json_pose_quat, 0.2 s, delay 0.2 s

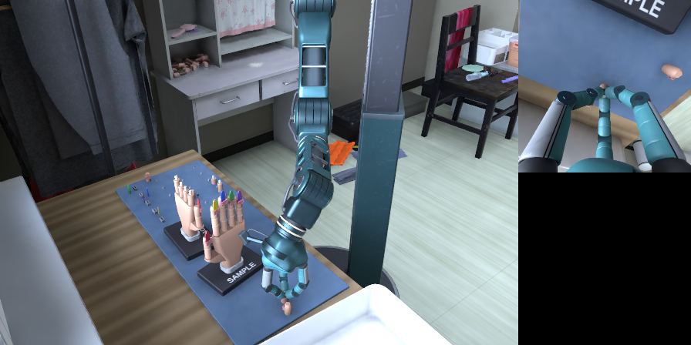R 74 577 40, 0 0 -100, -70 -71 0, 3, tips 0 -11 152, 8 5 152, -8 5 152. Base. Camera -41 1267 783, 19 -82 -53, -98 -20 -4
{"arm": {"position": [0.074, 0.577, 0.040], "rotation": [0.000, 0.925, -0.381, 0.000], "gripper": 0.003, "thumb": [0.000, -0.011, 0.152], "index": [0.008, 0.005, 0.152], "middle": [-0.008, 0.005, 0.152]}, "base": [0.000, 0.000, 0.000]}

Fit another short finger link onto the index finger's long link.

{"arm": {"position": [0.073, 0.577, 0.057], "gripper": 0.000, "thumb": [0.000, -0.003, 0.148], "index": [-0.002, 0.000, 0.146], "middle": [0.001, -0.001, 0.146]}}
